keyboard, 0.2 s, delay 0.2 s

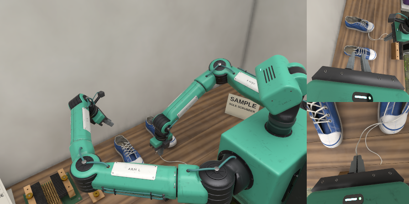R 4 962 878, -6 100 6, 76 1 65, 2. L -244 804 939, 48 81 33, 56 0 -83, 19. Base. Camera 1073, -2 59 81, 100 3 0

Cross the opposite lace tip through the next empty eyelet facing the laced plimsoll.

R> d6 f18 s16 k1 e8 x2
